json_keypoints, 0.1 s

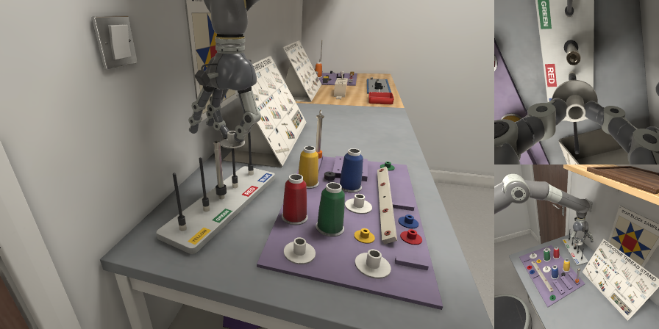R 786 -101 168, 6 -1 -100, 96 -28 6, 17, tips 0 -22 175, 30 95 177, 0 18 178, -30 95 176. Base. Camera 511 503 404, 33 -83 -44, -94 -35 -4
{"arm": {"points": [778.8, -99.6, 287.6, 768.4, -96.3, 166.7, 803.3, -106.5, 168.9], "thumb": [0.0, -22.2, 175.4], "index": [30.3, 95.0, 176.5], "middle": [0.0, 17.6, 177.7], "ring": [-30.3, 94.7, 176.4]}, "base": [0.0, 0.0, 0.000]}

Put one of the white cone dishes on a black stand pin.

{"arm": {"points": [778.1, -99.4, 262.6, 774.9, -98.1, 142.1, 795.8, -104.2, 143.5], "thumb": [0.0, -12.5, 172.4], "index": [30.3, 95.3, 176.0], "middle": [0.0, 2.5, 171.5], "ring": [-30.3, 94.6, 176.5]}}
